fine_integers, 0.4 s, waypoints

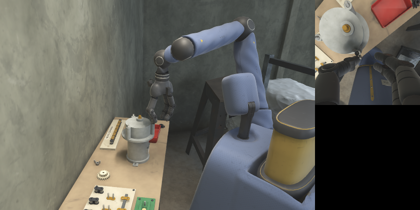R 410 85 219, 1 0 -100, -5 -100 0, 35, tips 0 -31 177, 15 27 178, -15 27 178. Base. Camera -308 811 695, 66 -65 -38, -69 -72 4
40990,8523,21948,31380,-720,124,3539,0,-3083,17705,1517,2698,17828,-1517,2714,17798,0,0,0

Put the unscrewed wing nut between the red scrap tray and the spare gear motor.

41014,10488,21950,31365,-726,61,1363,0,-1712,17319,1517,1756,17563,-1517,1919,17631,-1,2,0
